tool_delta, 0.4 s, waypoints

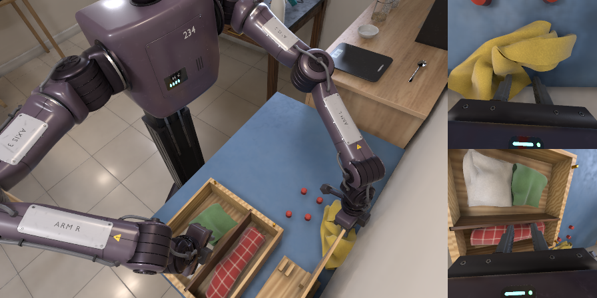R -124 740 224, 21 91 36, 46 -42 78, 31. L 307 881 304, 11 98 -16, 73 3 68, 39. Base. Camera 901, -8 80 59, 99 10 0

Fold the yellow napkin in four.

R500500501498500500500 L501501500500500500499 B500500500
